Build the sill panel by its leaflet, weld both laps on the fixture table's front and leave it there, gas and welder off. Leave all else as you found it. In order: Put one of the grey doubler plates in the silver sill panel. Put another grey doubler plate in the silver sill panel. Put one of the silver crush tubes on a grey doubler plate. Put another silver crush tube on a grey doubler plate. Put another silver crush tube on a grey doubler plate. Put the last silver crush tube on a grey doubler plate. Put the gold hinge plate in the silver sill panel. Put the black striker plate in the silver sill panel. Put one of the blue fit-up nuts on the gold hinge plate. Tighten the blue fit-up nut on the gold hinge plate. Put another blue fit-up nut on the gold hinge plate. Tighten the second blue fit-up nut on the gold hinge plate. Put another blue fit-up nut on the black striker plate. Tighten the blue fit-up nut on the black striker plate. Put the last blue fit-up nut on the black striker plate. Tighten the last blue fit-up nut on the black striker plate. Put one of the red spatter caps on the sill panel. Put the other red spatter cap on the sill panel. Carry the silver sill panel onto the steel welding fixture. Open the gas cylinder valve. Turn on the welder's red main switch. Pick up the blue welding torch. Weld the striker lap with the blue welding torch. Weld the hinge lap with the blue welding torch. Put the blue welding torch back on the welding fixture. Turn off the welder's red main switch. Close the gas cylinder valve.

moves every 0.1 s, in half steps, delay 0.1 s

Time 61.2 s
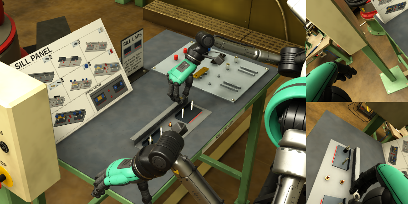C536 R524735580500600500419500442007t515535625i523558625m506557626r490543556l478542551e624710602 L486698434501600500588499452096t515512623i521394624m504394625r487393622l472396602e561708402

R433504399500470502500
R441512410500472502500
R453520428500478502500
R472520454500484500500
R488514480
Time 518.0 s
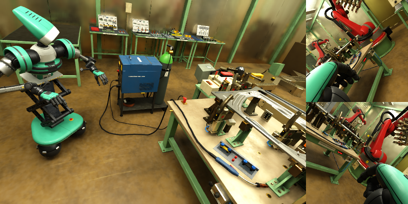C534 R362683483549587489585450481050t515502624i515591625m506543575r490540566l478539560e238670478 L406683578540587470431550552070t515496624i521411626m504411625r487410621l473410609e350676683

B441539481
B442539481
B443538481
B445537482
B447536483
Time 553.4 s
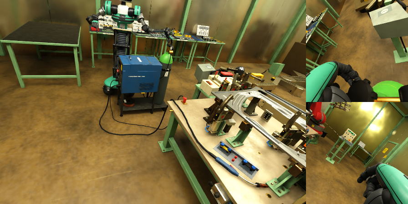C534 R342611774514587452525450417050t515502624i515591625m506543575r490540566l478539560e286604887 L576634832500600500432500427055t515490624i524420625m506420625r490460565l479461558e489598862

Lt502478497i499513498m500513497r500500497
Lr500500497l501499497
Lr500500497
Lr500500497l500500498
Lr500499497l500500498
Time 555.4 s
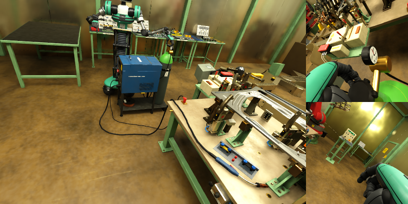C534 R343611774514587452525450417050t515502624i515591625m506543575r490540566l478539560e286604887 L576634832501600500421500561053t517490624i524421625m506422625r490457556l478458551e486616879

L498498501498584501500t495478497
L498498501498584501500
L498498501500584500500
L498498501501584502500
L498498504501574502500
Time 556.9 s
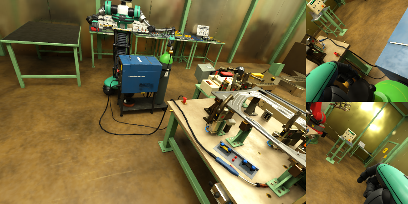C534 R342611774514587452525450417050t515502624i515591625m506543575r490540566l478539560e286604887 L576634832500600500515500599069t516496625i524412626m505413626r490458558l479460552e508599887

Li500496500m501495500l500500503
Lr500499503l500500502
Lt500499500r500500502l500500502
Lm500501500r500500502
Ll501500502
Lr500501501
Ll501500501
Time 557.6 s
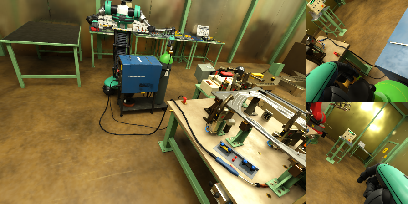C534 R342611774514587452525450417050t515502624i515591625m506543575r490540566l478539560e286604887 L576634832500600500515500599082t515501625i524405626m506404626r490459565l478461558e508599887

Ll500500501
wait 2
L500482500
L500460500
L500440500e505484489
L498432501e507480488
L500434500e509476489
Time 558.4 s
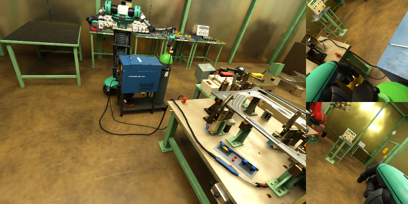C534 R342611774514587452525450417050t515502624i515591625m506543575r490540566l478539560e286604887 L576627832500600500516500599082t515501625i524405626m506404626r490460566l478461559e509597886

L501444502
L501466502
hold
hold
hold
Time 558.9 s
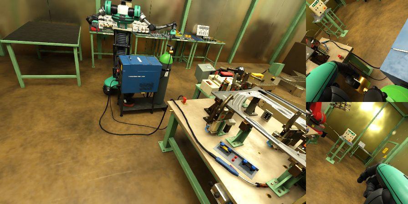C534 R342611774514587452525450417050t515502624i515591625m506543575r490540566l478539560e286604887 L576616832500600500516500599082t515501625i524405626m506404626r490460566l478461559e511593884

L502498499
L503492498502496496500
L508482494505488489500
L512468490509480484500e499506506
L513452480511472476500e504504509
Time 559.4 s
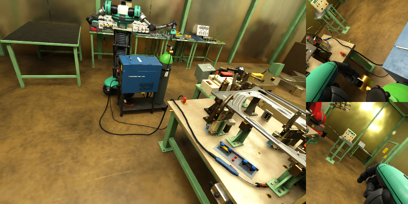C534 R342611774514587452525450417050t515502624i515591625m506543575r490540566l478539560e286604887 L577614831504600503510497599082t515501625i524405626m506404626r490460566l478461559e510594884

L510438467509466470500e502506513
L495426448503464462500e501508512
L474420428496466457500e500510514
L443420406487472456500e501510516
L406428387475482459500e500512519
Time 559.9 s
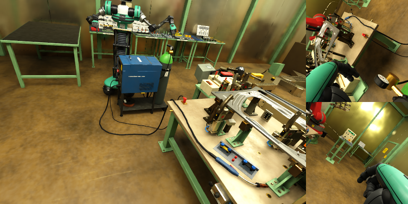C534 R342611774514587452525450417050t515502624i515591625m506543575r490540566l478539560e286604887 L577597819532594511480495598082t515501625i524405626m506404626r490460566l478461559e511595887

L364446374466494463500e499516520
L321470371460508472500e500516522
L280498382456520484500e499516524
L247528404457532500500e499516524
L228550438461542514500e498514526
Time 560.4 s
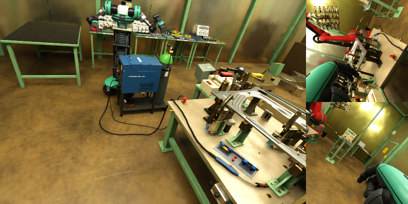C534 R342611774514587452525450417050t515502624i515591625m506543575r490540566l478539560e286604887 L536588788553583482484530594082t515501625i524405626m506404626r490460566l478461559e511598891

L226566473470548527500e500512526
L235568510478548536500e500510526
L258566540487546542500e501508523
L292556559494540542500e503506522
L331546564499534539500e502504518
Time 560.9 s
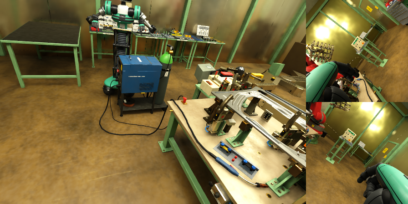C534 R342611774514587452525450417050t515502624i515591625m506543575r490540566l478539560e286604887 L469604787518585450508549587082t515501625i524405626m506404626r490460566l478461559e511601897

L374532557502526532500e502502513
L421518540503516522500e501500509
L464508522502508511500
L490502507
hold
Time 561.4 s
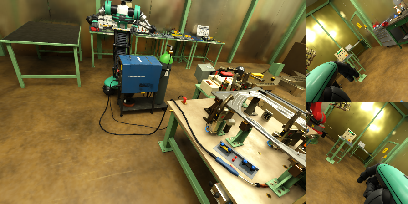C534 R342611774514587452525450417050t515502624i515591625m506543575r490540566l478539560e286604887 L445610798494587450512550586082t515501625i524405626m506404626r490460566l478461559e511602900

hold
hold
hold
hold
hold
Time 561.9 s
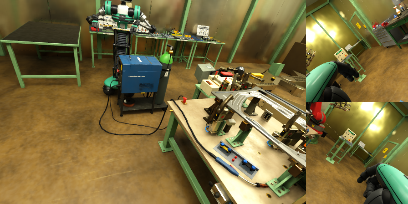C534 R342611774514587452525450417050t515502624i515591625m506543575r490540566l478539560e286604887 L445610798494587450512550586082t515501625i524405626m506404626r490460566l478461559e511602900

hold
hold
hold
hold
hold
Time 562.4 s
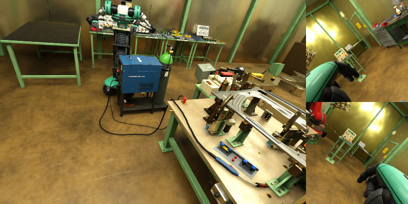C534 R342611774514587452525450417050t515502624i515591625m506543575r490540566l478539560e286604887 L445610798494587450512550586082t515501625i524405626m506404626r490460566l478461559e511602900

done
